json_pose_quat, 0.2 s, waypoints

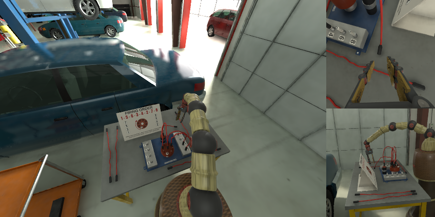R 704 -247 77, -20 29 -94, 93 36 -9, 42. Base. Camera 60 160 1014, 66 -22 -72, -32 -95 0
{"arm": {"position": [0.704, -0.247, 0.077], "rotation": [0.167, -0.562, -0.808, -0.061], "gripper": 0.042}, "base": [0.000, 0.000, 0.000]}

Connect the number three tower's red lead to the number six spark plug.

{"arm": {"position": [0.694, -0.227, 0.069], "rotation": [0.150, -0.601, -0.783, -0.050]}, "base": [0.000, 0.001, 0.000]}
